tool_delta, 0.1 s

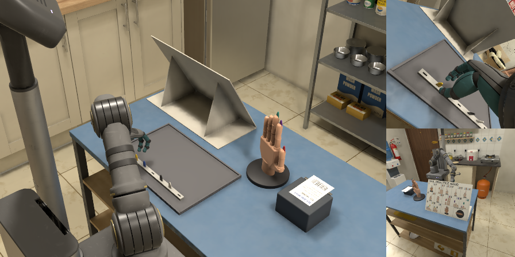R -193 1055 1300, 0 100 0, 76 0 65, 28, tips 16 21 105, 17 56 106, 4 68 106. Base. Camera 1111, 0 59 80, 100 0 0

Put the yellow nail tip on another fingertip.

R501503516500500500501t500501500i500501500m500500500 B500500500
